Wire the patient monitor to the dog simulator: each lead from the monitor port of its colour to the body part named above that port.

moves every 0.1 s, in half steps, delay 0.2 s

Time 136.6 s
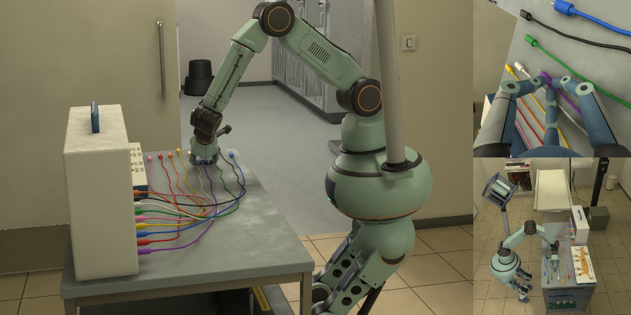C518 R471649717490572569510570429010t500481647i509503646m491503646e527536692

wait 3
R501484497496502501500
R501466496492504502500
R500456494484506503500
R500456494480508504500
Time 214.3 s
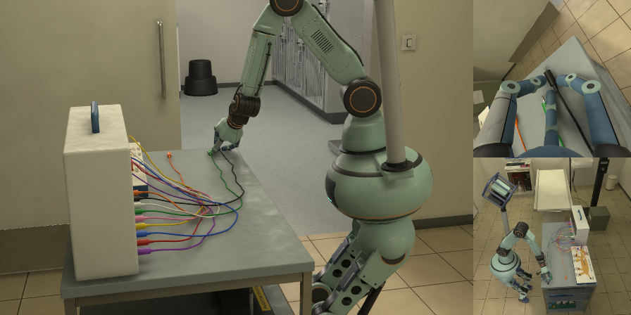C518 R484649753463572559539570440020t500481647i516507646m484507646e538523713

Ri491497496m510498495
Ri493500497m509501496
Rm509502497
Ri493500498
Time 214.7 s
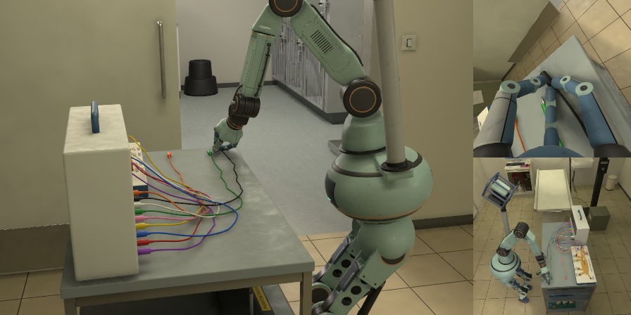C518 R484649753463572559539569440009t500481647i509503645m491502645e538523713

hold
hold
hold
R499484498500504500500
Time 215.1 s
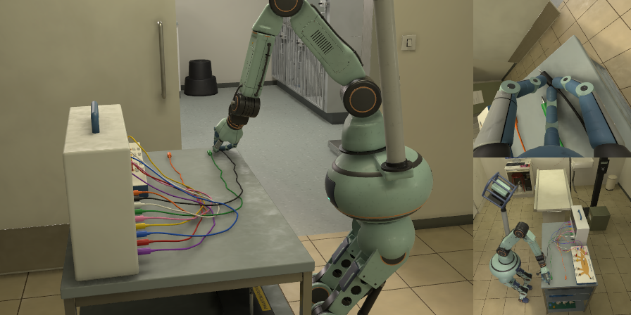C518 R484649753463572559539570440010t500481647i509504646m492504646e538523713

R501468496500508500500
R502456493499516503500
R502456493498522501500
R501472496500516500500
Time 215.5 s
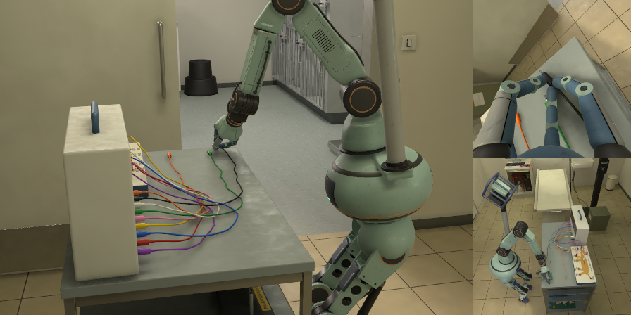C518 R484645753465572560536570438010t500481647i509504647m492505646e542520712

hold
R500500500500502500500
hold
hold
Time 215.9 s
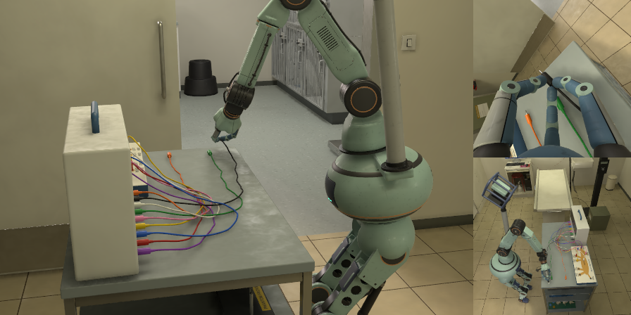C518 R484640752471572563530569434010t500481647i510504647m492505646e544519711

R491490497494502500500
R480478492485506501500
R468466487477512501500
R461458483471514501500
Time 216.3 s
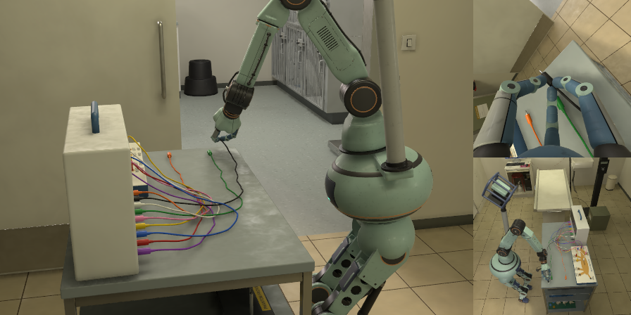C518 R483638751472574561529567431010t500481647i510504647m492505646e546517711

R456454481467514502500
R453454480467516502500
R453458480466516500500
R453464478465516501500
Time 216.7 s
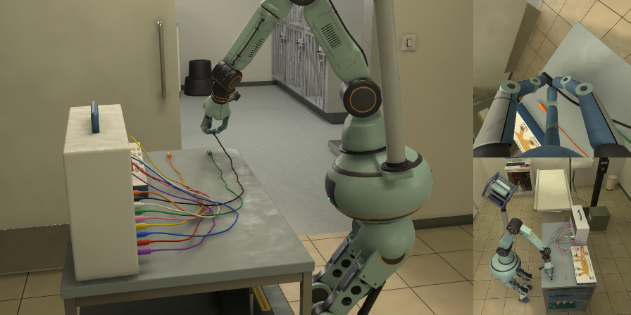C518 R475629747476585546519551416010t500481647i510504647m492505646e551515713

R453470478465516503500
R450472476465516503500
R448478475463516502500
R446484476463514502500
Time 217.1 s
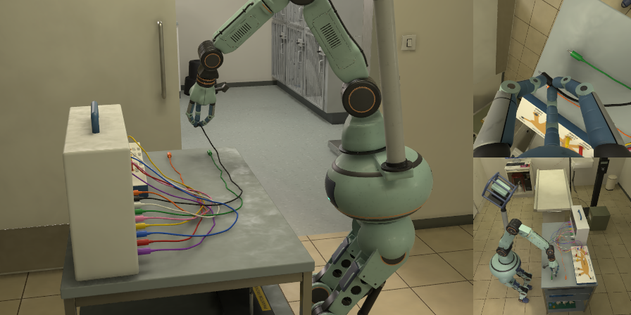C518 R463621741479595523506525403010t500481647i510504647m492505646e549516715

R446490476465514503500
R448494475465516503500
R448496475465516503500
R446498478465516503500
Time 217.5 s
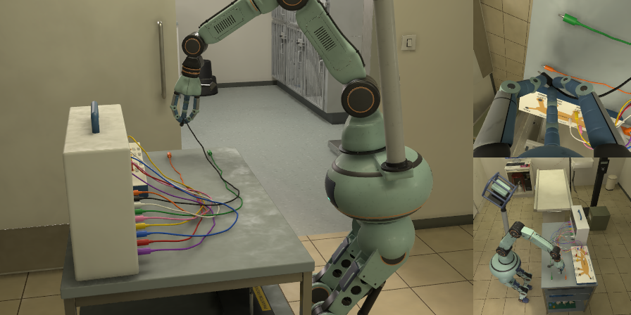C518 R453618736479598502497501400010t500481647i510504647m492505646e541521719

R446502478465516503500
R446502476465516503500
R446502476467516502500
R446504476465516503500
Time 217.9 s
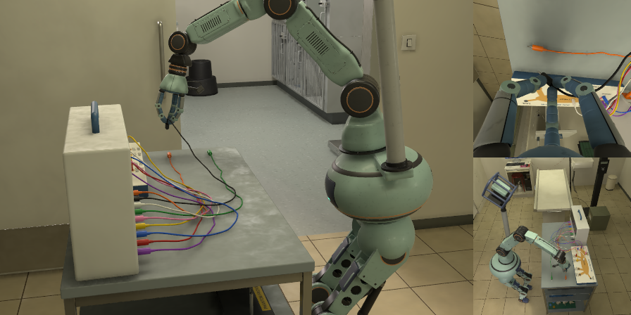C518 R439618729476594477483472405010t500481647i510504647m492505646e533529723

R443504474465516503500
R443504474465516501500
R443506473465516501500
R443510473465516503500
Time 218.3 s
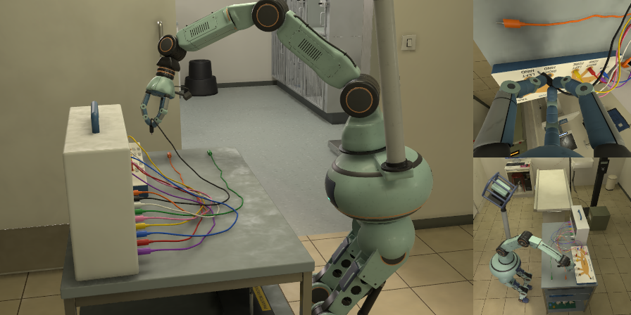C518 R428618724472587459474452416010t500481647i510504647m492505646e524539727

R446520476466516505500
R456530481470516504500
R472536486480510502500
R489536493490504501500
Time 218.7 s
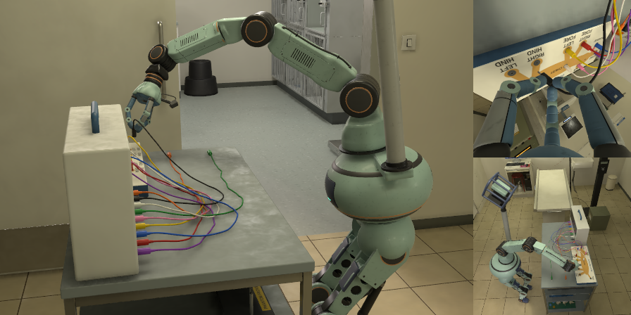C518 R415622717464572441466431437010t500481647i510504647m492505646e517551731

R497522499496502501500
hold
hold
hold
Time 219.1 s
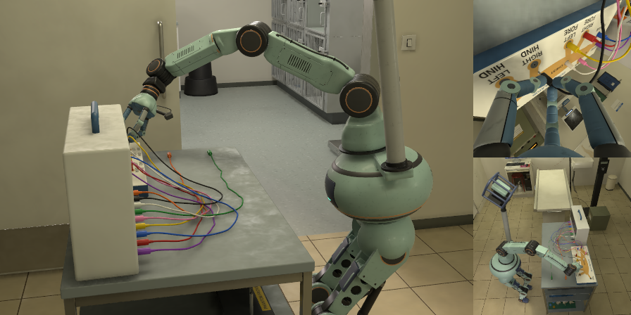C518 R413627716462569438465428441010t500481647i510504647m492505646e515555731

hold
R502504499497504497500
R503508501494508494500
R501510502491510492500
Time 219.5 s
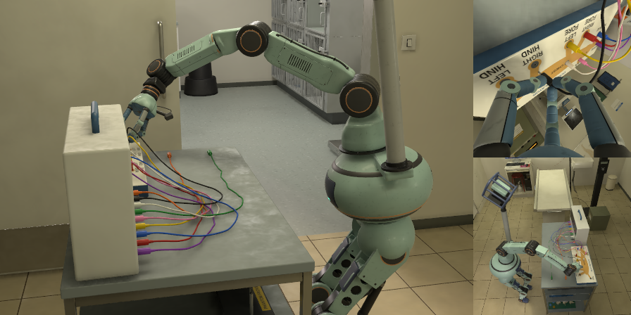C518 R413627716462569438463427442010t500481647i510504647m492505646e515555731

R501510502491510492500
R503508501491510492500
R503508501491510492500
R501508502
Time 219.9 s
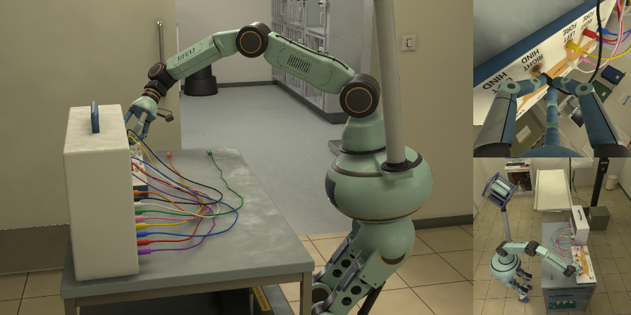C518 R414629717461566436454426451010t500481647i510504647m492505646e515555732

R501510502
R501512502
R501514502
R500510500507494502500
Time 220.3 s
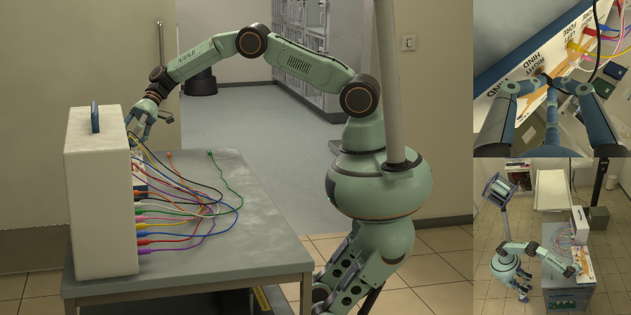C518 R414631717461566436453426452010t500481647i510504647m492505646e515556733

R500508500515488506500
R497510499517486507500
R497510499517488507500
R500512500509492503500
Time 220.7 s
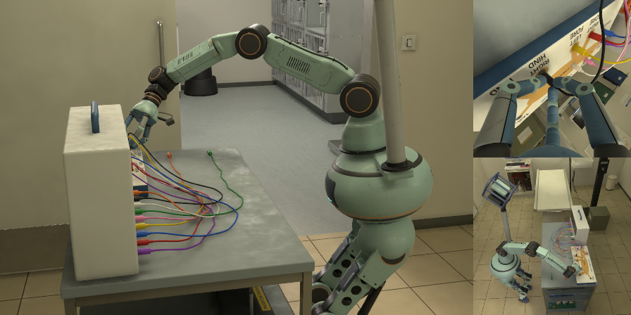C518 R414633717462570439459428444010t500481647i510505647m492506646e514557732

R503516501504496501500
R501522502
R500524500i492495496m508496496
R500526500i492493496
